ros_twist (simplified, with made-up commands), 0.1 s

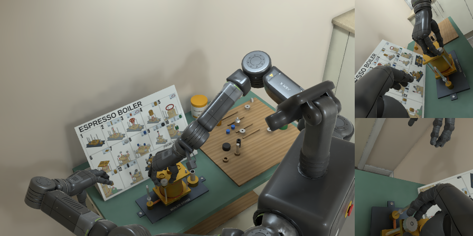R 475 -3 155, 3 1 -100, 80 60 3, 26, tips 14 27 124, 23 67 125, 6 68 125, -10 41 62, -22 40 56. L 596 194 209, -4 -28 -96, 10 95 -28, 96, tips 15 12 123, 21 -106 124, 4 -106 125, -13 -107 122, -28 -104 102. Base. Camera -147 727 1281, 45 -60 -66, -83 -56 -6

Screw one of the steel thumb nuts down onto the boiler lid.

right_twist: {linear: {x: 0.000, y: 0.000, z: 0.000}, angular: {x: -0.01, y: 0.03, z: 1.10}}
right_gripper: {position: 0.026}
right_thumb: {thumb_x: 0.000, thumb_y: 0.000, thumb_z: 0.000}
right_index: {index_x: 0.000, index_y: 0.000, index_z: 0.000}
right_middle: {middle_x: 0.000, middle_y: 0.000, middle_z: 0.000}
right_ring: {ring_x: 0.000, ring_y: 0.000, ring_z: 0.000}
right_little: {little_x: 0.000, little_y: 0.000, little_z: 0.000}
left_twist: {linear: {x: 0.000, y: 0.000, z: 0.000}, angular: {x: 0.00, y: 0.00, z: 0.00}}
left_gripper: {position: 0.096}
left_thumb: {thumb_x: 0.000, thumb_y: 0.000, thumb_z: 0.000}
left_index: {index_x: 0.000, index_y: 0.000, index_z: 0.000}
left_middle: {middle_x: 0.000, middle_y: 0.000, middle_z: 0.000}
left_ring: {ring_x: 0.000, ring_y: 0.000, ring_z: 0.000}
left_little: {little_x: 0.000, little_y: 0.000, little_z: 0.000}
cmd_vel: {linear: {x: 0.000, y: 0.000}, angular: {z: 0.00}}
